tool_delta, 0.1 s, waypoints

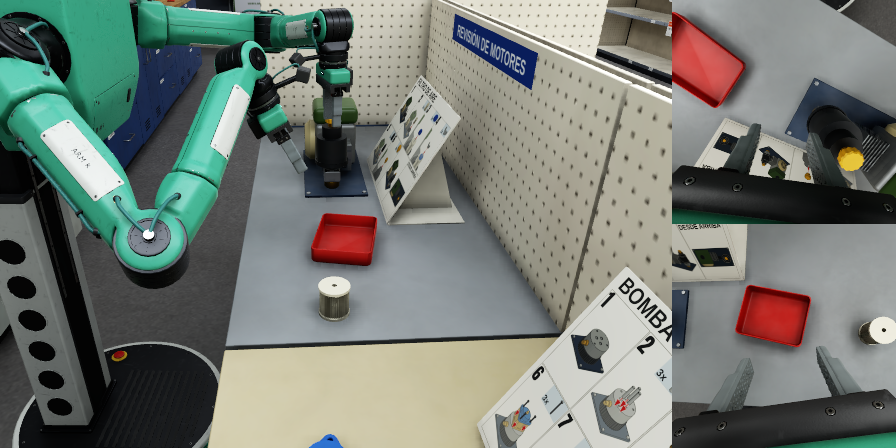R -76 385 997, 43 89 12, 24 1 -97, 72. L -7 379 1249, -1 100 1, -33 -1 94, 52. Base. Camera 614, 0 47 88, 100 -1 0

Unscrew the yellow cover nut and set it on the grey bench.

R500500500500500500500 L500500500501500500500 B503566535
